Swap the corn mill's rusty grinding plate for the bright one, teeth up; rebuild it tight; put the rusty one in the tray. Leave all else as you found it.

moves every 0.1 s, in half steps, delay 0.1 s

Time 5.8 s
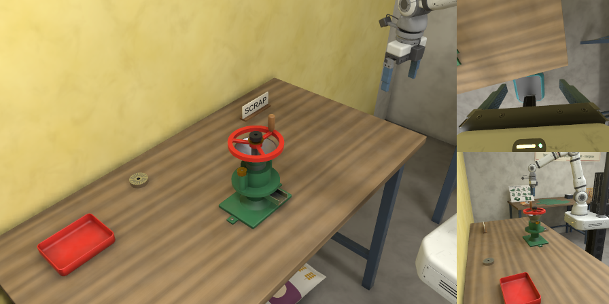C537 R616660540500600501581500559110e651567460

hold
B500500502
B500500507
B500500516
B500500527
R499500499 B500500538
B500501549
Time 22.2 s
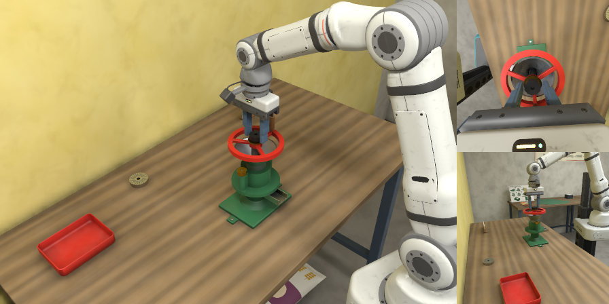C537 R512666486500600500444500583041e568572420

R500500500501620499500
R500500500501620499500
R500500500501620499500
R500500500500620500500
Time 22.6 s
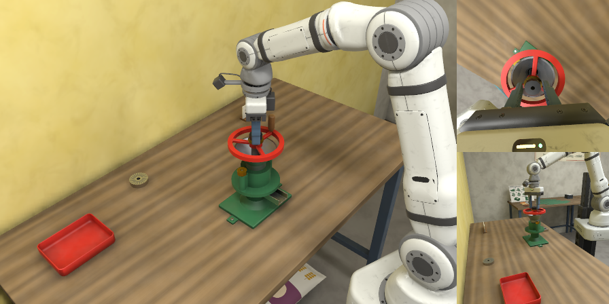C537 R512666486500600500525500597041e568572420

R500500500500618500500
R500500500500618500500
R500500500499620499500
R500500500500620500500
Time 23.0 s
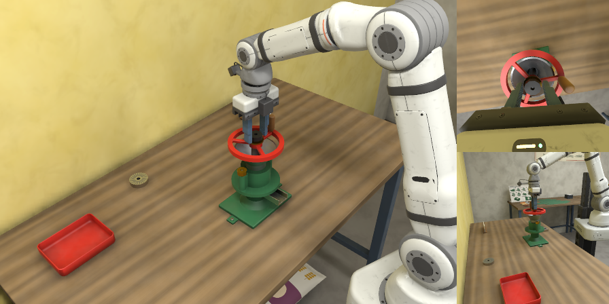C537 R512666486500600500588500547041e568572420

R500498500501620499500
R500498500501620499500
R500500500501620499500
R500500500500618500500
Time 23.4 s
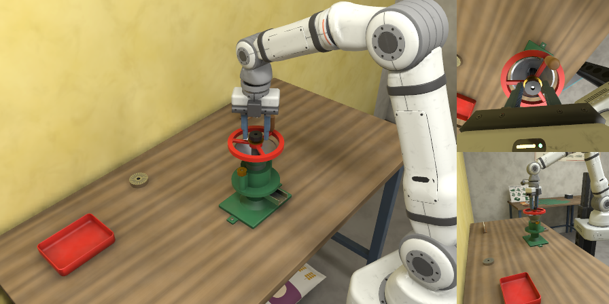C537 R512666486500600500594500465041e568572420

R500500500500610500500
R500500500500574500500
hold
hold
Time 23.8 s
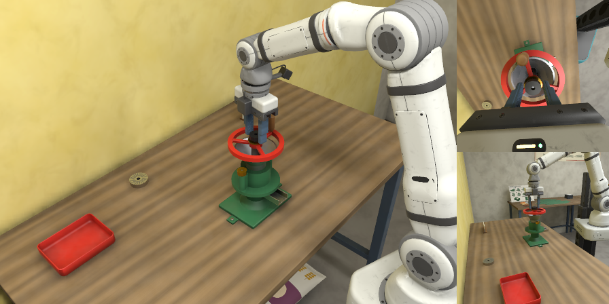C537 R512666486500600500555500417041e568572421

R500500500500500500460
hold
hold
hold
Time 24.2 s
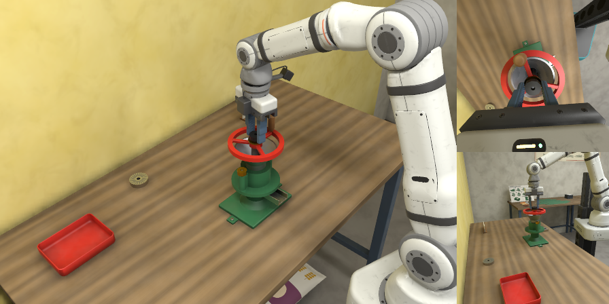C537 R512666486500600500555500416033e568572421

R500498500500492500500
R500498500500452500500
R500498500500410500500
R500498500499386501500
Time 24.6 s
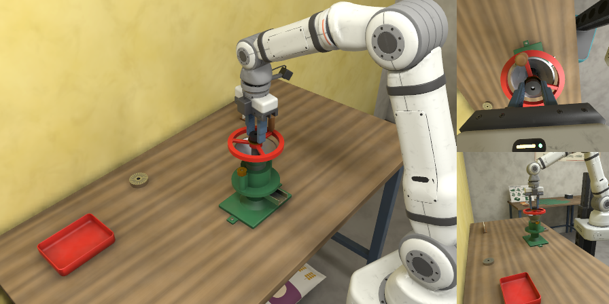C537 R512666486500600500571500430033e568572420

R500498500499382501500
R500498500499380501500
R500498500499380501500
R500498500499380501500
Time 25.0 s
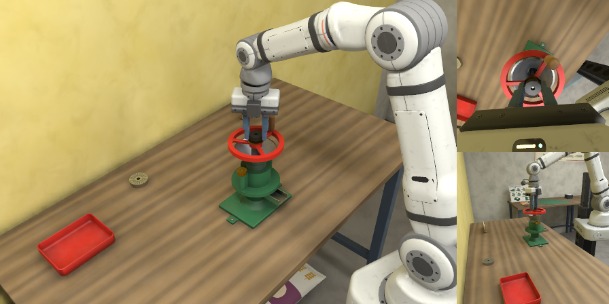C537 R512666486501600500600499505033e567572420

R500498500499380501500
R500498500499380501500
R500498500497382503500
R500498500497382503500
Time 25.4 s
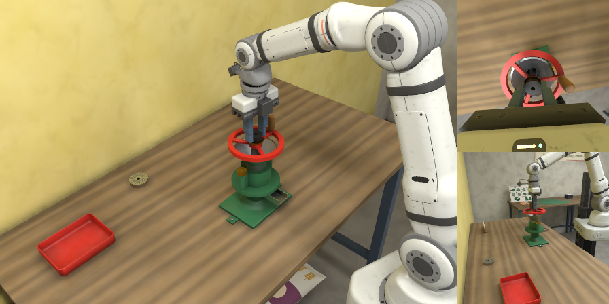C537 R512666486501600501563499577033e568572420

R500498500499380501500
R500498500499380501500
R500498500497380500500
R501498501497380500500
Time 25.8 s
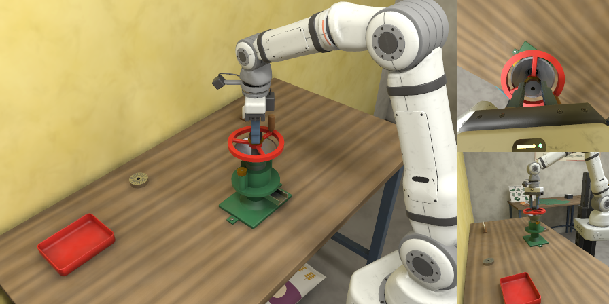C537 R512666486500600501486499599033e568572420

R501498501497380500500
R501498501497380500500
R501498501497380500500
R501498501497382500500
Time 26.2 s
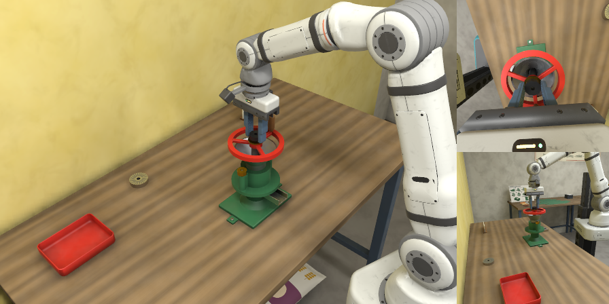C537 R512666486500600500417500555033e568572420

R501498501500382500500
R501498501500380500500
R501498501500388500500
R501500501500426500500
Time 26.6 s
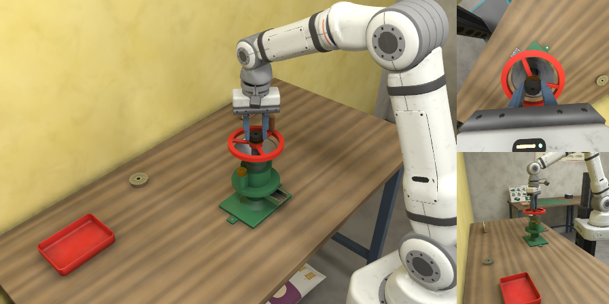C537 R512666486500600500403500476033e568572420

hold
hold
R500500500500500500500
R500500500500500500510
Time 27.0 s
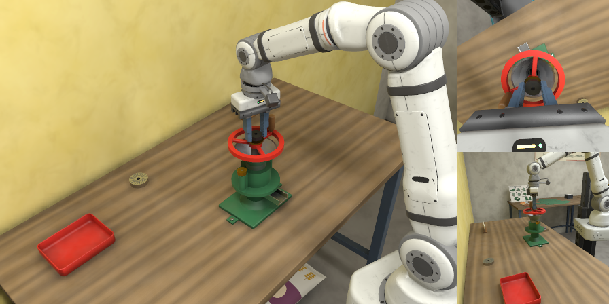C537 R512666486500600500411500455033e568572420

R500500500500500500509
hold
hold
R500500500500508500500
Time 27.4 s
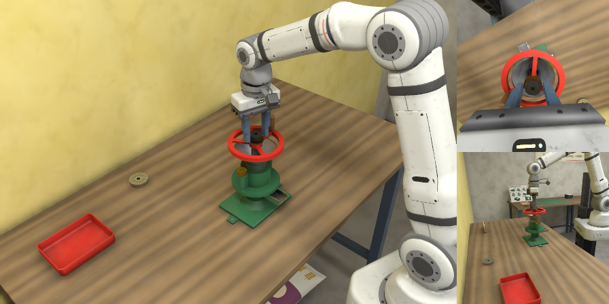C537 R512666486500600500411500455042e568572420

R500500500500546500500
R500498500500590500500
R500498500500614500500
R500500500500618500500
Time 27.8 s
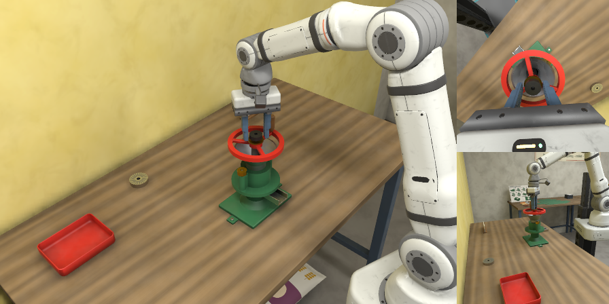C537 R512665486500600500400500504042e568572420

R500500500501620499500
R500500500500620497500
R500500500501620499500
R500500500500620500500
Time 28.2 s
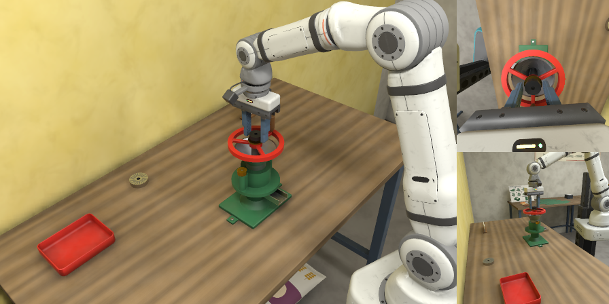C537 R512666486500600500436500577042e568572420

R500500500500620500500
R500500500500618500500
R500500500501618499500
R500498500501620499500
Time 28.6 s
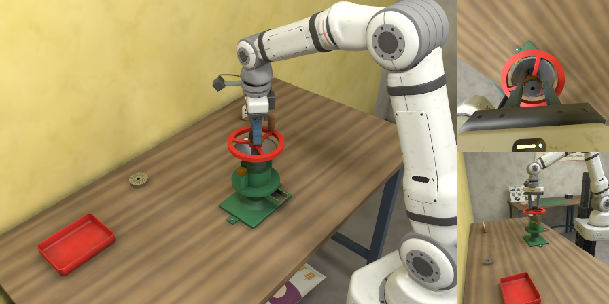C537 R512666486500600500514500599042e568572420

R500498500501620499500
R500500500500620500500
R500500500500620500500
R500500500500620500500
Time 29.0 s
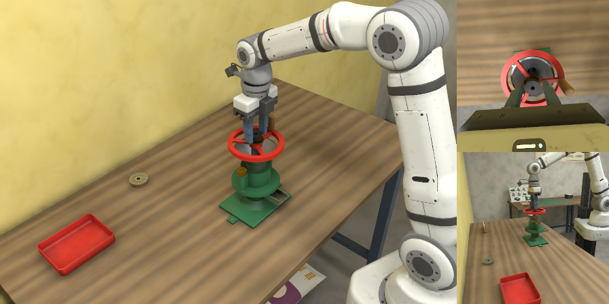C537 R512665486500600500583500555042e568572420

R500500500500618500500
R500500500500618500500
R500500500501620499500
R500500500500620497500
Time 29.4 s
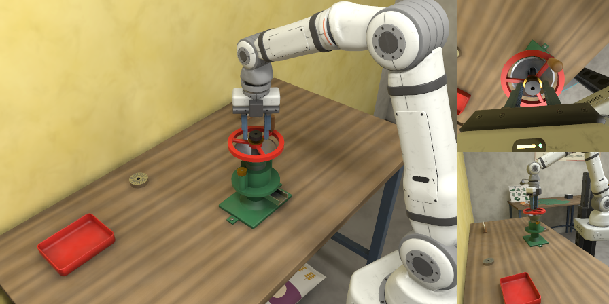C537 R512665486500600500597500476042e568572420

R499500499500620500500
R500500500500612500500
R500498500500572500500
R500500500500530500500
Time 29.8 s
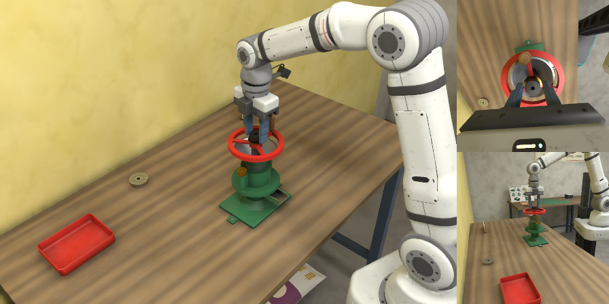C537 R512665486500600500556500417042e568572420

hold
R500500500500500500460
R500498500500498500460
R500500500500500500460
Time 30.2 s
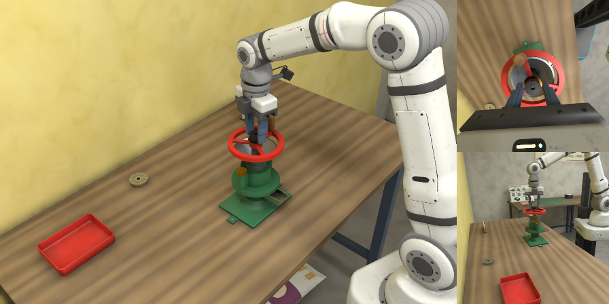C537 R512666486500600500555500416032e568572420

hold
R500500500500492500500
R500500500500452500500
R500498500500410500500
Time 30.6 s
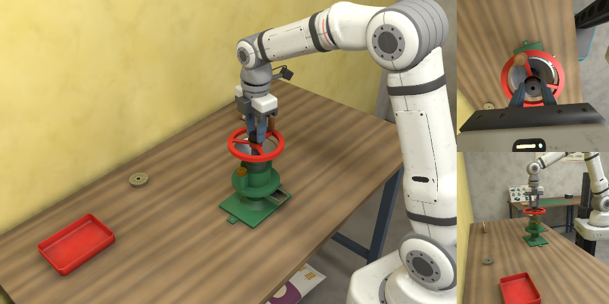C537 R512666486500600500564500424031e568572420

R500498500500386500500
R500498500499382501500
R500498500499382501500
R500500500499380501500
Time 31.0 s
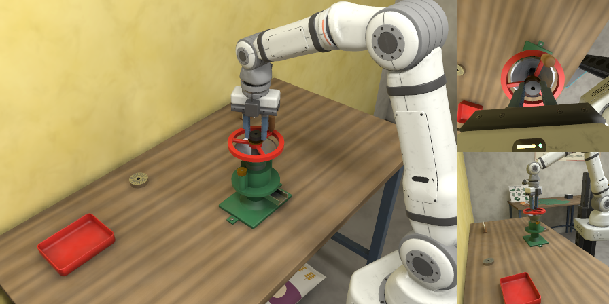C537 R512665486500600500600500494031e568572420

R500500500499380501500
R500500500499380501500
R500498500499380501500
R500498500497380503500
